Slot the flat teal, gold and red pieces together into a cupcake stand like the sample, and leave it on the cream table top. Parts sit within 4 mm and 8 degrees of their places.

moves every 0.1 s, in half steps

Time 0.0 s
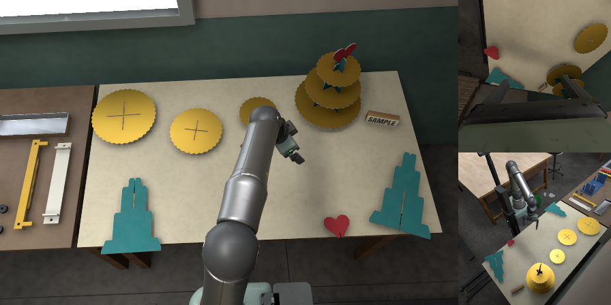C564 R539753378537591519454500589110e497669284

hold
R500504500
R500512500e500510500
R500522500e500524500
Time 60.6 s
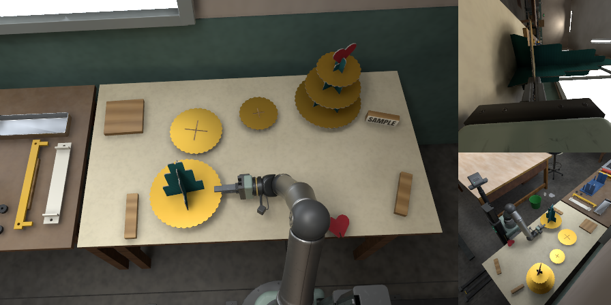C564 R480813367400506496494400500002e544735317

R500508500
hold
hold
hold
R500500500500500500536
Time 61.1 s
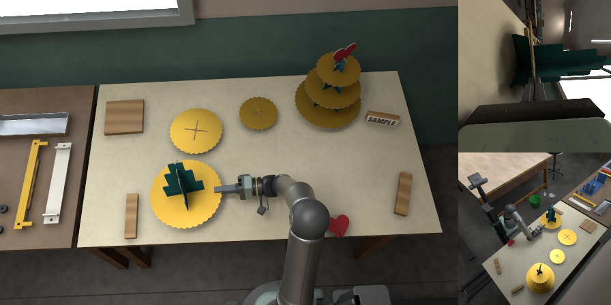C564 R480814367400506496494400500002e544736318

hold
hold
hold
R514498500
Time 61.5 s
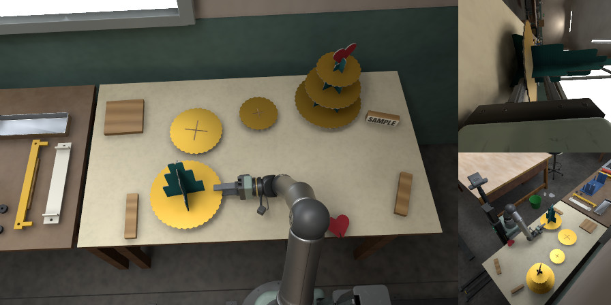C564 R479814367400506496494400500038e544736318

R536498502
R549498502
R549498502
R536498502
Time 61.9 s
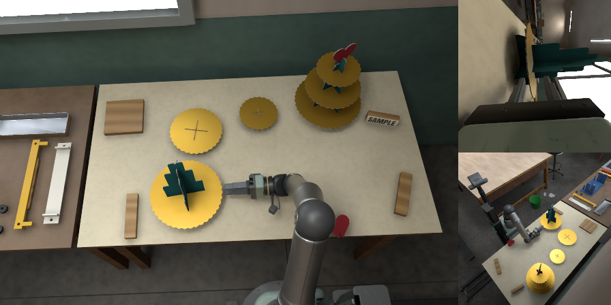C564 R490813367400507496493400500038e548736317

hold
R502500500
hold
hold
R500494518502502498505
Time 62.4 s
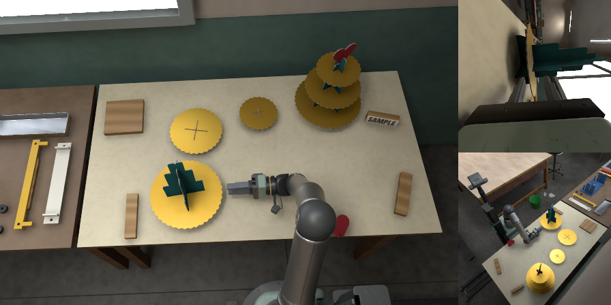C564 R491813368400507496493400500038e548736317

R500488538504504496513
R501484558505508495500
R501484574505512495512e503506510
R499484591505514495500e504512518
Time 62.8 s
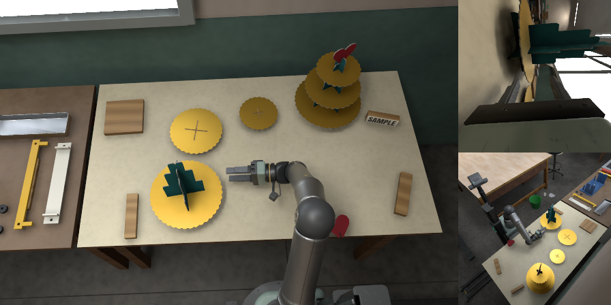C564 R491810382401510503489401496063e548737318

R500484605504518496511
R499492611502518496500
R496500607500518498500
R496508599498518498500
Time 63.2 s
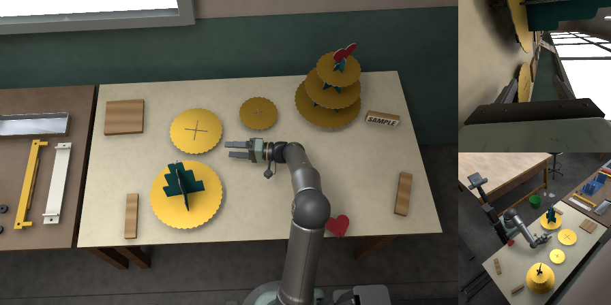C564 R490809406402513516486401497074e547742326

R496514587496516500500
R496518573494514501500
R497520559494512501500
R495520543496508500500
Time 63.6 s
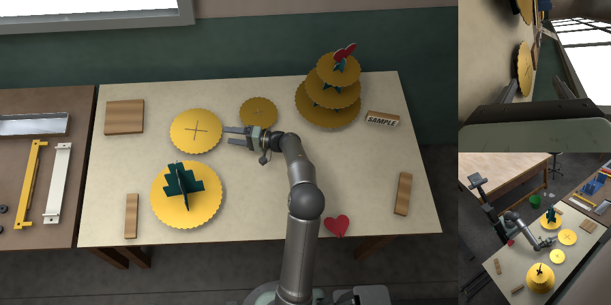C564 R489812421404514524487401502074e546750333

R496518531496506500500
R498508516
R500502504
hold
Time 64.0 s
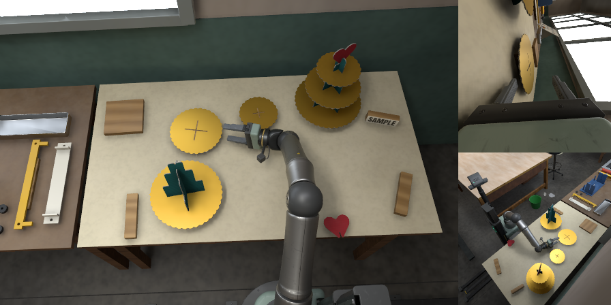C564 R489814424404514526487401504074e545753336

hold
R484506504e500504502
R469512508e495510509
R463512510500502500500
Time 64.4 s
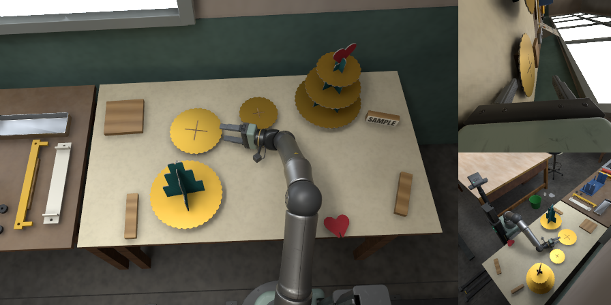C564 R486815425404514526487401504074e545754337

R463506510
R463502510
R467500508
R480498504
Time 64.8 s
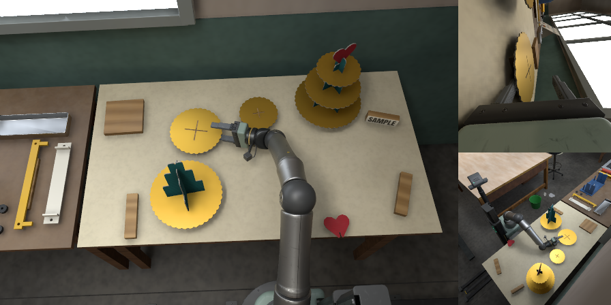C564 R477816427404514526487401504074e541755338

hold
hold
R500500500500500500460
R500500500500500500460
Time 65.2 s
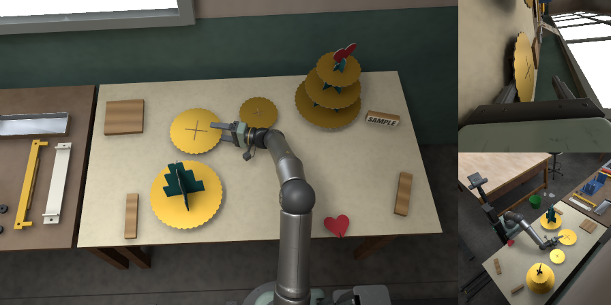C564 R477816427405514526487401504072e541755338

R500500500500500500460
R500500500500500500460
hold
hold
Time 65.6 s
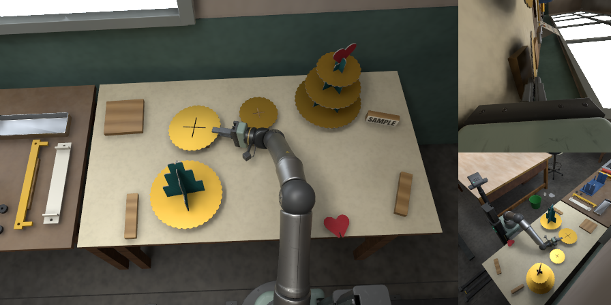C564 R477816427405514526487401504002e541755338

R500498500
R500484500
R500470500
R500460500
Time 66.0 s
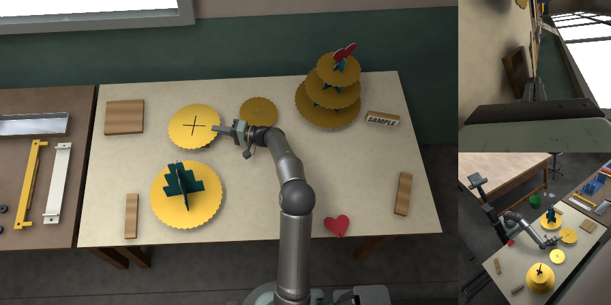C564 R477811427405514527487401504002e540754337

R500456500
R500460500
R500470500
R500484500
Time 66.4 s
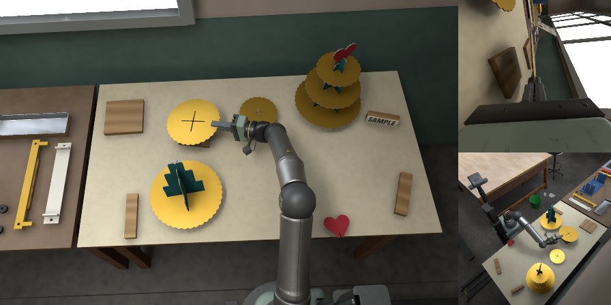C564 R477804427405514526487401504002e540750334

hold
hold
hold
R499478492500498500500
R498456484
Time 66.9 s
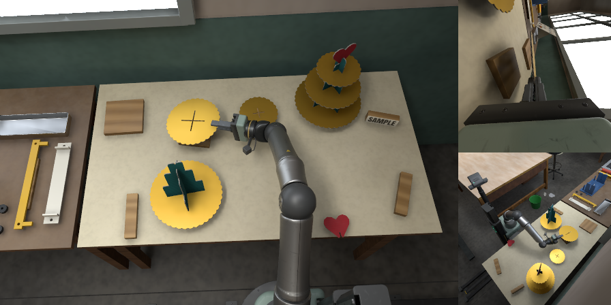C564 R477802426404514526487401504002e540749333

R499436474500496502500
R498424470500494502500
R498410462500494502500e505460453
R495402454500494504500e506456447
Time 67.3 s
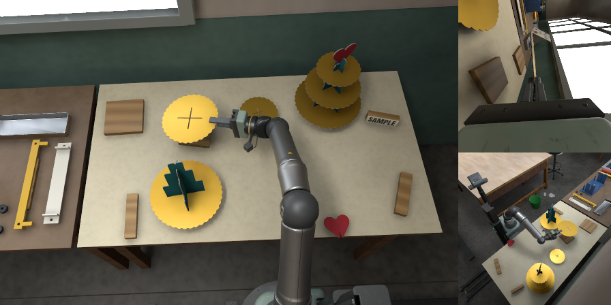C564 R476785420403513523488401503002e540741324

R496398450500492504500
R496400446500492504500
R495404442500492504500
R495406438500490504500
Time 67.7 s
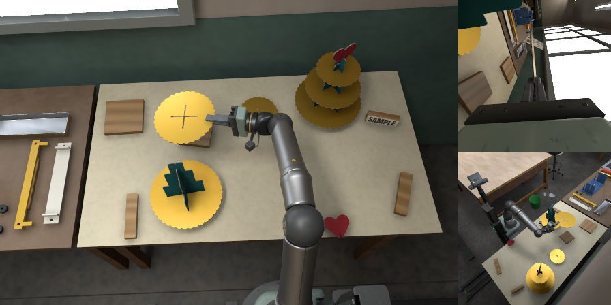C564 R476765409402510518490401503002e539731311

R496410434501488506500
R495414426501488506500
R494424416501488506500
R493438406501486506500
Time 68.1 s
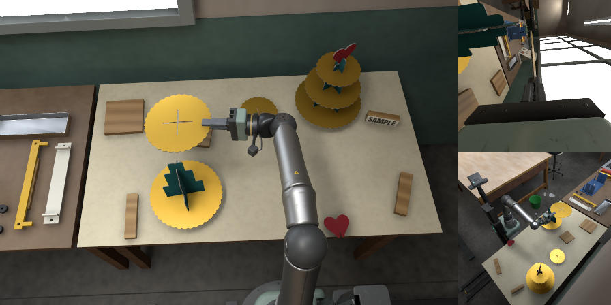C564 R474744391401506509494400501002e538724297

R493464402501484508500
R493490404501484508500
R495516422501488506500
R497536442500490504500
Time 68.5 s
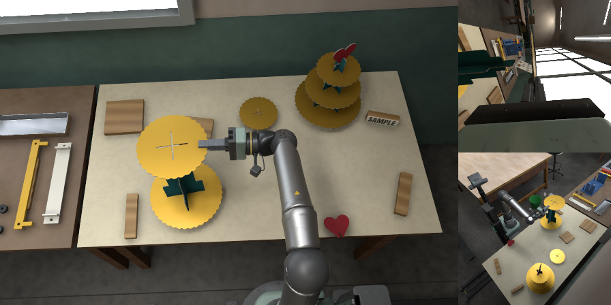C564 R473741370400501499499400500002e537720283

R498544468
R499544488
R500536498
R500526502
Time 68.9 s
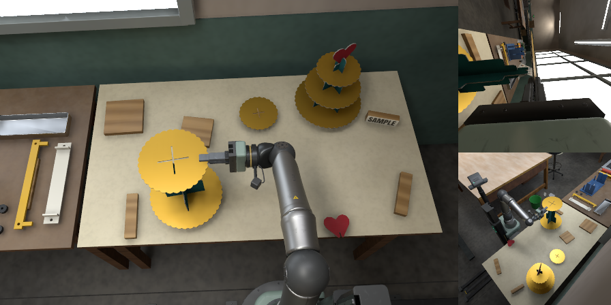C564 R473750366400500496500400500002e537720283

R500514500
hold
hold
hold
R500502502
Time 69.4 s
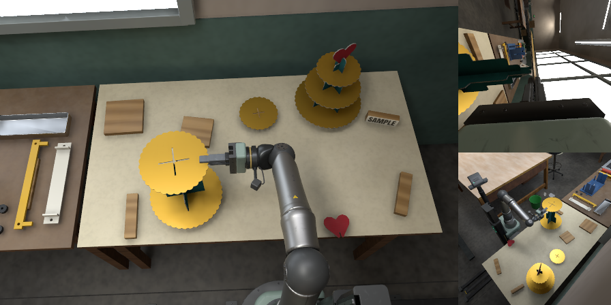C564 R473751366400500496500400500002e537720284

R502506502
R502510500
R500512500
R500512500
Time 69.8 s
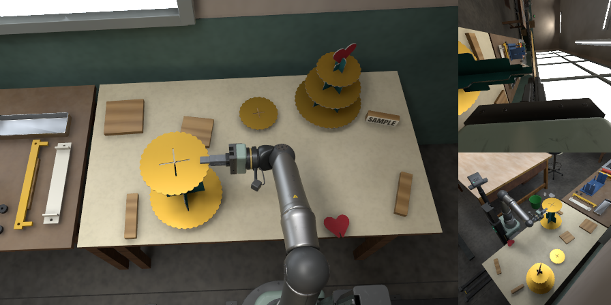C564 R473753366400500496500400500002e537720284

R500510500
hold
hold
hold
